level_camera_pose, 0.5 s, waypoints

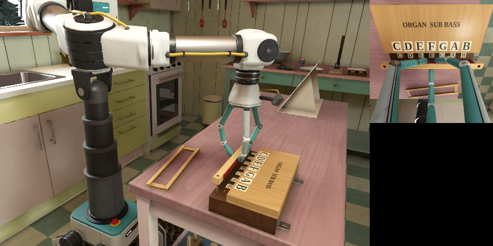R 155 340 664, 0 100 1, -87 0 -50, 27, tips 0 -19 199, 16 8 199, -19 11 199. Base. Camera 438, 0 35 94, 100 -1 0
R539585416500600501413500450027t500500500i500500500m500500500 B500500500

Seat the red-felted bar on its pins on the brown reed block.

R539587416499600498413498450010t500503499i497499499m506497498
